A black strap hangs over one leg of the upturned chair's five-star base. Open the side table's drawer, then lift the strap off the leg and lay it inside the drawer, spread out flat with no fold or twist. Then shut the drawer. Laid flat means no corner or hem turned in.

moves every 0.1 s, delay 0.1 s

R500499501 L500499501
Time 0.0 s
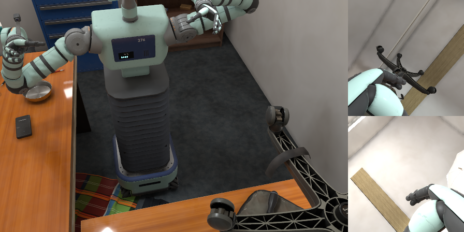C546 R391625443591484463460485409081t513490603i518589604m503590605e334702499 L522629487449513415414496551080t513510603i518411604m503411605e580649575

R500501501 L500501501
R500506500e494503506 L500506500e501507498
R500513499e490506507 L501512499e501515495
R500520499501500500500e491513505 L502521495502500500500e501522493
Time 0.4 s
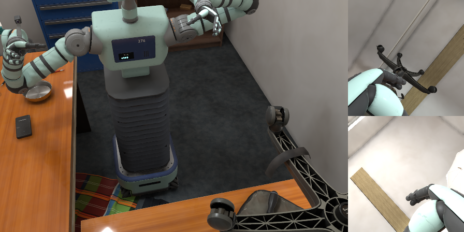C546 R391627442591484462460485410081t513490603i518589604m503590605e333703500 L522632487449513415414496551080t513510603i518411604m503411605e581650574

R501524499e493518504 L503532488503500501500e502525490
R501525499e495522504 L503539484504500501500e503526488
R501522500e496521501 L503535486504500501500e503524488
R500519502e497519498 L503531489503500501500e502524489
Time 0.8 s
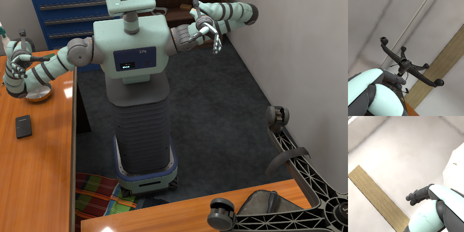C546 R392639441591485462460486409081t513490603i518589604m503590605e330711503 L523647480449517416414493551080t513510603i518411604m503411605e582661570

R499518502500500500500e498520497 L503531489503500500500e502525488
R500518502e498520496 L503532488504500500500e503524486
R500518501e499520496 L503533487504500501500e502524487
R500518501e499520495 L503533487503500501500e502525487
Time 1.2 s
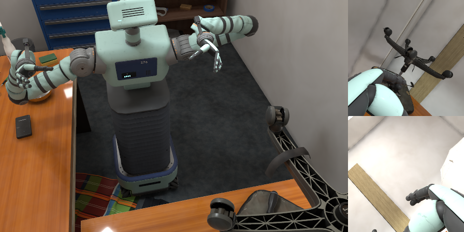C546 R392648441591485462460486409081t513490603i518589604m503590605e328720502 L525662475449521417414489550080t513510603i518411604m503411605e583672565

R501518502e499521495 L503535486504500501500e503526486
R500517502e499521495 L503535487504500501500e503525486
R500516502e499520495 L503533488504500501500e502524487
R500515503e499520494 L503533488504500501500e502525486
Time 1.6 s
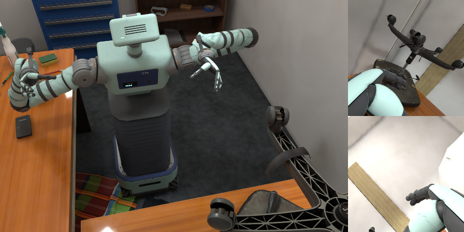C546 R392657441591485462460486409081t513490603i518589604m503590605e328729500 L526679468448525418414485549080t513510603i518411604m503411605e584683559

R499513504e499519493 L502532488503500501500e503526485
R499509504499500500500e499515492 L502524491502500500500e502525486
R500502505498500500500e499507495 L501512496502500500500e501515492
R500497505e499502499
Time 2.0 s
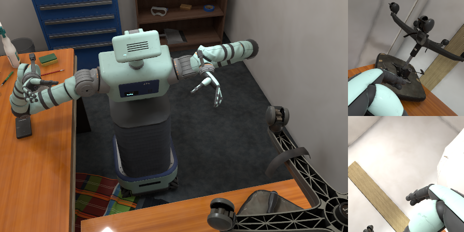C546 R391663442591485462460485410081t513490603i518589604m503590605e327737496 L527692463448529420415481549080t513510603i518411604m503411605e585696553

L500498503
hold
hold
hold
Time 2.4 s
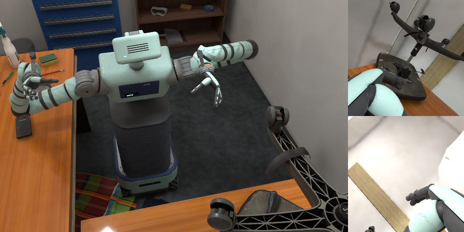C546 R391662444591484462460485410081t513490603i518589604m503590605e327737497 L527692464448529420415481549080t513510603i518411604m503411605e585696553

Lm500501500
Li498500500m500516499
Li497500500m500537488
Li496500500m501548468
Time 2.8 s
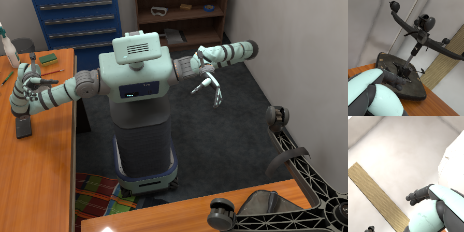C546 R391662443591484462460485410081t513490603i518589604m503590605e327737497 L527692463448529420415481549080t513510603i517411604m503419605e585696553

Li496500500m502538462
Li498500500m502518471
hold
Lm500502494
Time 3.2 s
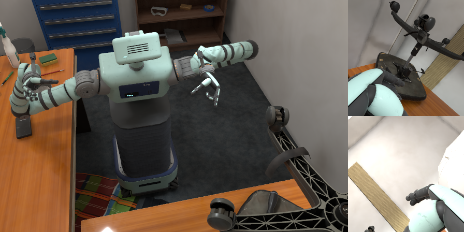C546 R391662443591484462460485410081t513490603i518589604m503590605e327737497 L527692463448529420415481549060t513510603i513412604m505463568e585696553

Li500501500m500500496
R503501499505498498500t500506501i500494501m500494500 L502499500501499504500t500494501i500506501
R508505496513495496500t500511501i500489501m500488500 L506500498504498511500t500489501i500511501
R515511492522492493500t500511501i500488501m500488500 L512501496507497520500t500488501i500514501
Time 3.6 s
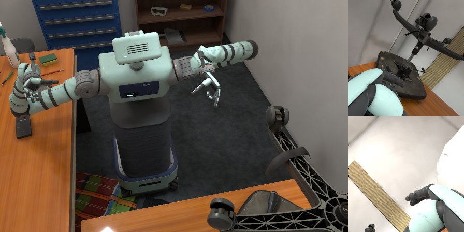C546 R392663442592484464462491408081t513492604i518586605m503587605e327736497 L528692463447528420415476547056t513508604i513415605m505463563e585696553

R521516489531490490500t500512500i500489500m500488500 L516502495509496528500t500487500i500513500
R524519489538489489500t500511500i500489500m500488500 L519502495511495534500t500488500i500513500
R525522491542489488500t500512500i500489500m500488500 L520502496512494538500t500488500i500511500
R523524493543491486500t500513500i500489500m500488500 L519502496512494539500t500494500i500505500
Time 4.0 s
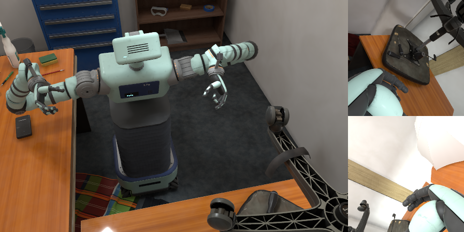C546 R402671438595486471480543412052t513506605i518571606m503571605e326727495 L535693460443514419434434535033t513493604i513431605m505463563e586699556

R521525495543493486500t500501500i500499500m500498500 L518502497512495539500t500496500i500504500
R519526496543494485500t501510499i500494499m500497499 L518502497511496540500t500497500
R518526496542495483500t500501500i500497500m500497500 L517502497511496540500t500497500
R517526497542496482500t500504500i500495500m500495500 L517502497511496540500t500501500
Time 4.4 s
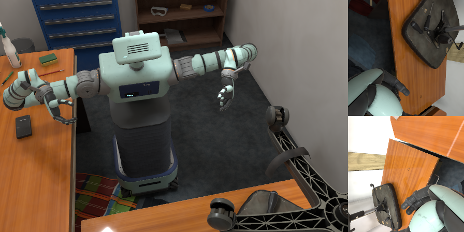C546 R411683435594483471504591458036t513515604i518564605m503565605e327719492 L543693458447494416484403517024t513487605i513437605m505463563e587704560

R516526497542497482500t500502500i500497500m500496500 L516503497510497540500t500492499i500509499m500500499
R516527496542499482500t501513497i500492498m500497499 L516503496510497540500t500498500i499500500m500501500
R517528495542500482500t500502500i500499500m500499500 L516502494511497541500t500492499i500507499m500500499
R518529495542501482500t500507499i500495499m500497500 L515501493511497541500t500501500i500496500m500500501e501506500
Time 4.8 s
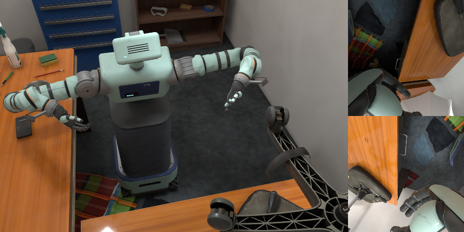C546 R419695432589479461532592522024t513522604i518557605m503560605e328720489 L551695456461478411545411502018t513483604i513441605m505463562e587709562

R519530495542502483500t499495501i500503501m500500501 L515501493510497540500e501506498
R521531495543504484500 L515500492510498540500e501506498
R523531495543505486500m500501500 L515499491509499541500e502508494
R524531493543507487500 L516499490509500541500
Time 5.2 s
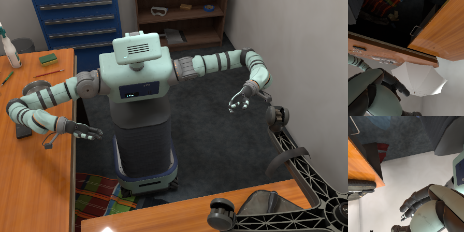C546 R428710429582489445553549569026t513520604i518559605m503559605e330726485 L559696451480475405589455493020t513483604i513438605m505463563e588712562

R525530491544508489500 L516496491508501541500m500500499
R526529490544509491500 L517495490507501541500
R527528488544510493500 L518495488507502541500
R527528486544510495500 L518495486507503541500
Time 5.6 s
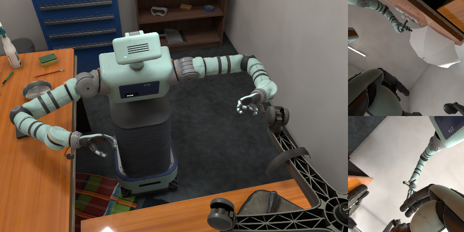C546 R441726423574523437567481571028t513519604i518559605m503560605e336730476 L568694445495480402596526490021t513484604i513438605m505463562e589719557

R526527485544511496500 L518494485506505541500
R525528486544512498500 L518494483506506541500
R523529486544513500500 L518495480506508541500
R520531489544514503500 L518495477506510540500
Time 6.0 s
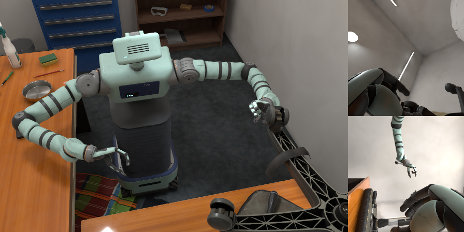C546 R452741416565560454575441529028t513519604i518559605m503560605e344726466 L577693436496488401560579488021t513484604i513438605m505463562e590728548

R517534492543514506500 L519494475506511539500
R511537496541516508500 L519493474506512539500
R505541499540520511500 L520492472506513540500
R501546498533527510500 L521492471506513540500
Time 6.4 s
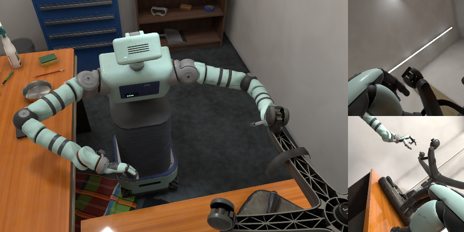C546 R458760415549586489582450471028t512519604i518559605m503560605e355709456 L587692423483492402501600491021t513484604i513438605m505463562e588733535

R499551495522535509500 L522493471505513539500
R496551493509538509500 L521493472504512537500
R492547492497538511500e546504479 L518494475503510534500
R490539497492531512500e533521483 L513496480502508527500
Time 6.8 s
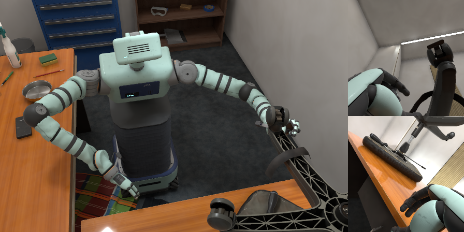C546 R456783411532593483556467424028t513519604i518559605m503560605e374701448 L596690410470484406447585503021t513484604i513437605m505463562e585736521

R490528502492521512500e522526488 L508496486502506519500
R494515504494511508500e512520493 L504495493501503511500
R498505503497504504500
hold
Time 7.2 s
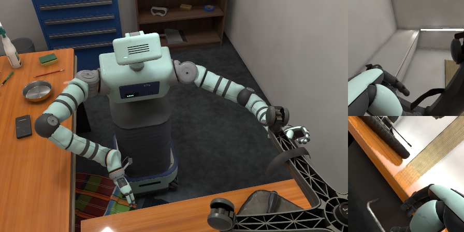C546 R452791411516594470543466416028t513519604i518559605m503560605e379708445 L599690406468480408432573508021t513484604i513437605m505463562e583737516

hold
hold
hold
hold
R499498502 L497496503
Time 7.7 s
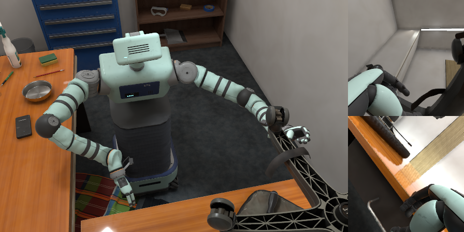C546 R453791411515594470543466416028t513519604i518559605m503560605e380708444 L599690406468480407432573508021t513484604i513437605m505463562e583737516

R499497502
hold
hold
hold
R500507498 L498497502
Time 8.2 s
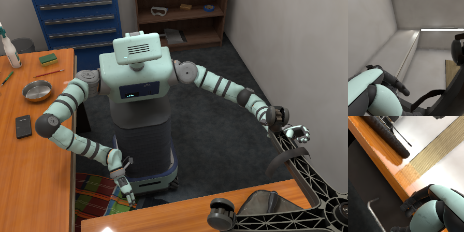C546 R453791411515594470543466416028t513519604i518559605m503560605e380708444 L598689406468480407432573508021t513484604i513437605m505463562e583737516

R502517495
R502522494499500499500 L498498501
R503523493e511521497
R502521494e512517497
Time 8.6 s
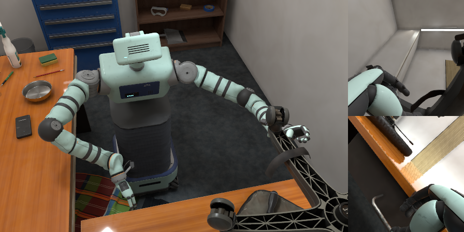C546 R454797409516594470543466416028t513519604i518559605m503560605e381714444 L598689406468480407432573508021t513484604i513437605m505463562e583737516

R502517496t500503500i500497500m500497500
R502516495t500505500i500495500m500496500
R501513496t500502500i500499500m500499500
R500506498t501507499i500496499m500498500
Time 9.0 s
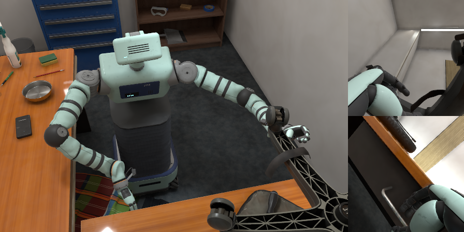C546 R455807406516594470543466416022t513522604i518556605m504556605e385722443 L598689406468480407432573508021t513484604i513437605m505463562e583737516

R500500500t500499500i500499500m500501500
Rt500505499i500495499m500498499
Rt500499500i500499500m500498500
Rt500503500i500496500m500496500
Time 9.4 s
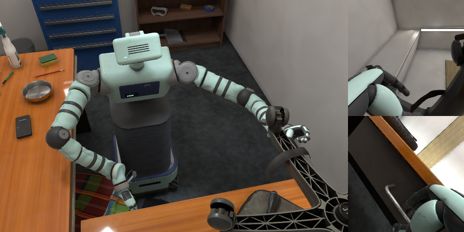C546 R455808406516594469543465416018t513525604i518554605m504556605e386722443 L598689406468480407432573508021t513484604i513437605m505463562e583737516

Rt500502501m500496501
Ri500497501m500496501
Rt500503500i500496500m500495500
Rt500504500i500495500m500494500
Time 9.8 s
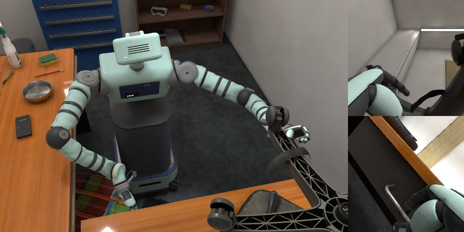C546 R455808406516594469543465416013t513526604i518551605m504552606e386722443 L598689406468480407432573508021t513484604i513437605m505463562e583737516

Rt500505500i500494500m500494500
Ri500495500m500495500
Rt500504500i500495500m500495500
Rt500505500i500498500
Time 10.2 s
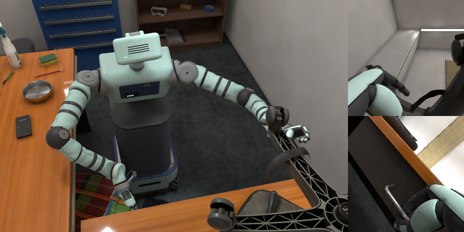C546 R455808405516594469543465416002t513531605i518546606m504545606e386722443 L598689406468480407432573508021t513484604i513437605m505463562e583737516

hold
Rt500501499i499494498m500499499
Rt500506497i499490496m500497498
Rt501511495i499487495m500496497
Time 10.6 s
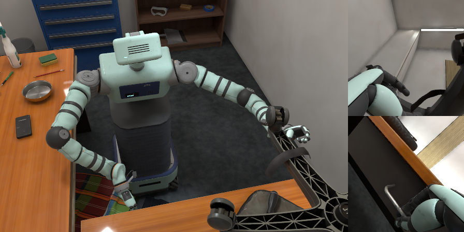C546 R455808405516594469543465416000t513535605i518546607m504542606e386722443 L599689406468480407432573508021t513484604i513437605m505463562e583737516

Rt501514494i499487495m500495498
R498499502t501514494
R498499503
R496498511501500501500
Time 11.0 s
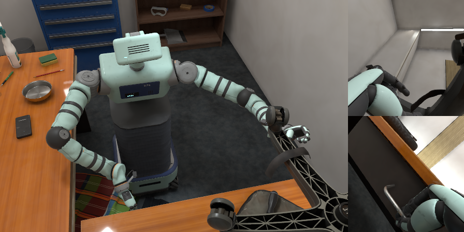C546 R455808405516594469543465416000t513535603i518542606m503539604e386722443 L598689406468480407432573508021t513484604i513437605m505463562e583737516

R494498522502500501500e497498500
R492498531503500501500e495498501
R491498538503499502500e493500502
R490498542504499502500e493501502
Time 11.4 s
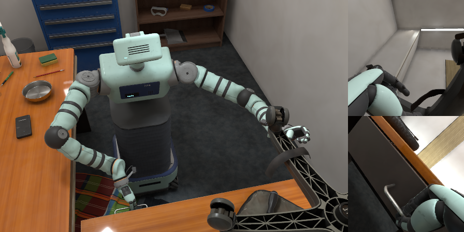C546 R454808413515595472543468415000t513536603i518543606m503539604e384721443 L599689406468480407432573508021t513484604i513437605m505463562e583737516

R490498544505500502500
R490499544504500502500e487512504
R490498544504500502500e487515505
R490498543505500502500e492512504
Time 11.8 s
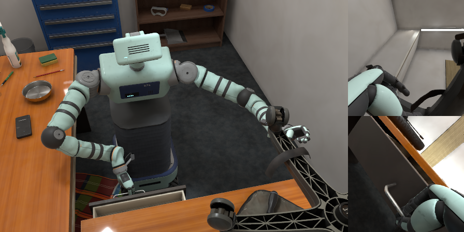C546 R450808431512597478544475414000t514536603i518543606m503538604e379724444 L599689406468480407432573508021t513484604i513437605m505463562e583737516

R490498543505499502500e496511503
R490498542504499502500e498511502
R491498539504500502500e500512502
R493498531503500502500
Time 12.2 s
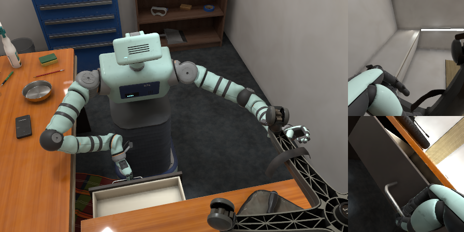C546 R446808449509598484545482412000t514536603i518543606m503538604e377730446 L599689406468480407432573508021t513484604i513437605m505463562e583737516

R494498523502499501500
R496498514
hold
hold
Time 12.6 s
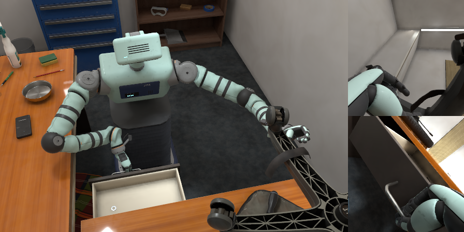C546 R444809459507599487545485412000t514535603i518543606m503538604e376734447 L598689406468480407432573508021t513484604i513437605m505463562e583737516

hold
L499494492499500503500
L501491482498500505500
L501490479
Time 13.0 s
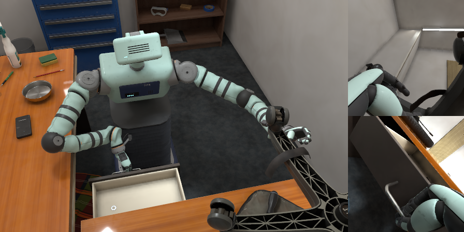C546 R444809459507599487545485412000t514535603i518543606m503538604e376734447 L599688403468478408430571507021t513484604i513437605m505463562e582737514

R498497502500500500500 L502490480499500502500t500498500i500502500
L502490483t500496500i500504500
L501491486t500496500
L500493493t500496500i500504500
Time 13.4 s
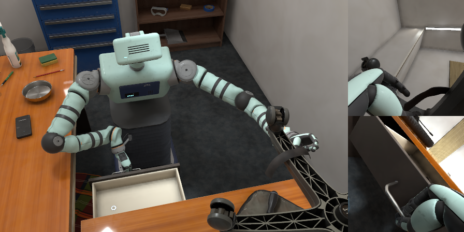C546 R444809459507599487545485412000t514535603i518543606m503538604e376734447 L601685393469476408428569506016t513481604i513440605m505463562e577729502

L498496499t500497500i500503500
R499498502 Lt500497500i500504500
Lt500497500
Lt500497500i500504500
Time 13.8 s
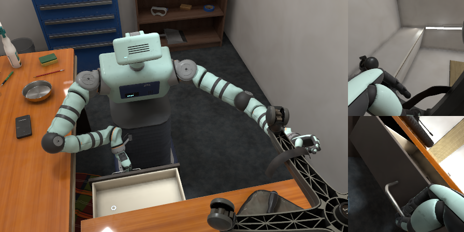C546 R444809459507599487545485412000t514535603i518543606m503538604e376734447 L601684393469476408428569506011t513478604i513444605m505463562e577729501

Lt500496500i500504500
hold
Lt500497500i500504500
Lt500497500i500504500
Lt499497500i500504500
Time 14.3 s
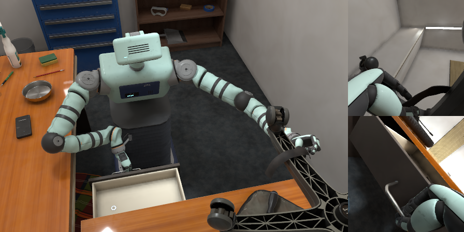C546 R444809459507599487545485412000t514535603i518543606m503538604e376734447 L601684393469476408428569506005t513474604i513448605m505463562e577729501

Lt499496500i500504500
Lt500496500i501504500
Lt500496500i500504500
Lt500496500i500505500
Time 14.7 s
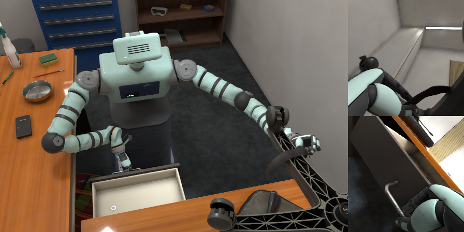C546 R444809459507599487545485412000t514535603i518543606m503538604e376734447 L601684393469476408428569506000t513470604i513453605m505463562e577729501

Lt500496500i500504500
Lt500496500i501505499
Lt500495500i501507498
Lt500494500
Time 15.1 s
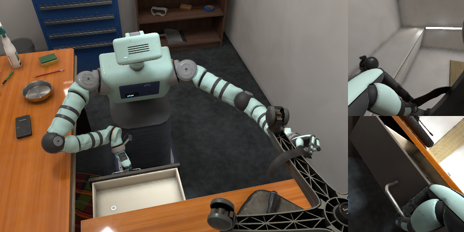C546 R444809459507599487545485412000t514535603i518543606m503538604e376734447 L601684393469476408428569506000t513468605i514455606m505463562e577729501

Li500503499
Lt501492498i501507498
Lt501490496i501509497m500500497
Lt501489497i502510497
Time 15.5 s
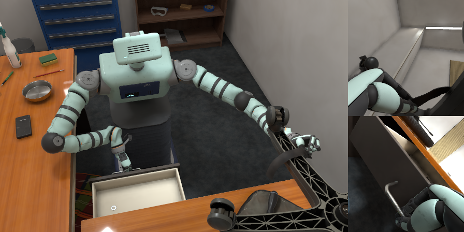C546 R444809459507599487545485412000t514535603i518543606m503538604e376734447 L601684393469476408428569506000t512467606i514456606m505463562e577729501

hold
Lm500500497
hold
Lm500500497
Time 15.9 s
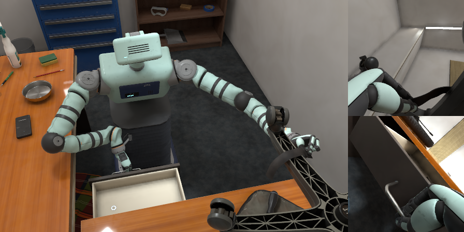C546 R444809459507599487545485412000t514535603i518543606m503538604e376734447 L601684393469476408428569506000t513466606i515456606m505463558e577729501

hold
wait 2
L497497503
hold
hold
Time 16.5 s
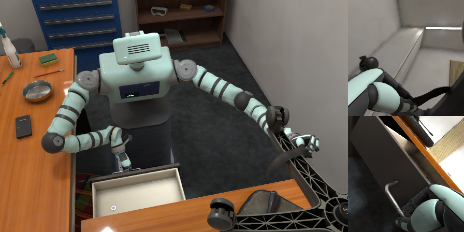C546 R444809459507599487545485412000t514535603i518543606m503538604e376734447 L601684393469476408428569506000t513466606i515456606m505463556e577729501

hold
L498498502
L500493504500500499500
L504485508501500498500
L508477513502500496500
